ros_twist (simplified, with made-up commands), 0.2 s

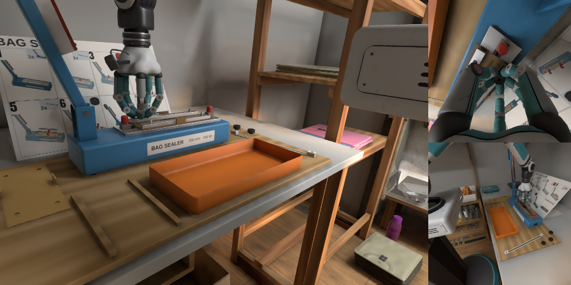R 628 235 111, 0 0 -100, 95 -30 0, 18, tips 0 -17 146, 16 -5 146, 10 14 145, -10 15 145, -16 -5 146. Base. Camera 34 494 264, 72 -61 -33, -63 -78 6

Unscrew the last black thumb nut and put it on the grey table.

twist: {linear: {x: -0.004, y: -0.003, z: 0.002}, angular: {x: 0.00, y: 0.00, z: 2.00}}
gripper: {position: 0.004}
thumb: {thumb_x: 0.000, thumb_y: 0.000, thumb_z: 0.000}
index: {index_x: 0.000, index_y: 0.000, index_z: 0.000}
middle: {middle_x: 0.000, middle_y: 0.000, middle_z: 0.000}
ring: {ring_x: -0.006, ring_y: -0.005, ring_z: 0.000}
little: {little_x: 0.000, little_y: 0.000, little_z: 0.000}
cmd_vel: {linear: {x: 0.000, y: 0.000}, angular: {z: 0.00}}
